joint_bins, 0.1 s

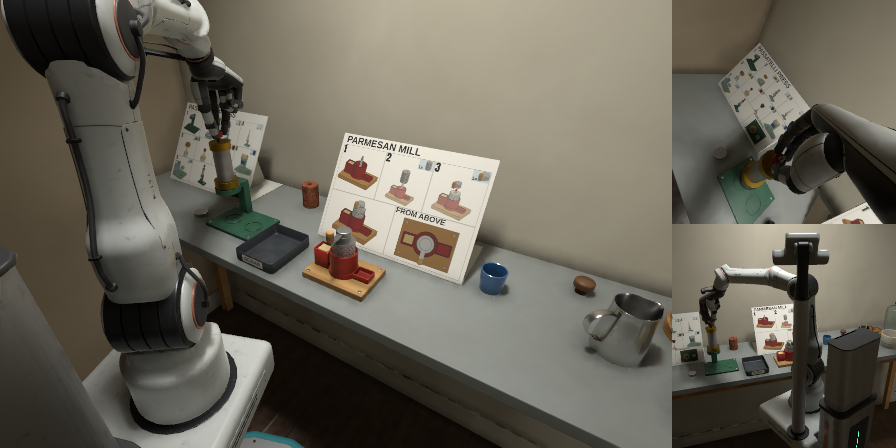R joints -19 0 96 -23 56 -1, 613 188 1114, -1 1 -100, 99 15 -1, 15, tips 22 48 176, 33 86 178, 8 83 178, -14 61 79, -31 60 72. Torso joints 434. Base. Camera -266 -343 1388, 84 20 -51, 22 -98 -1

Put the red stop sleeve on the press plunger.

128 128 129 128 127 129 0 128 128 128 128 128 128 128 128 128 128 128 128 128 128 128 128 128 128 128
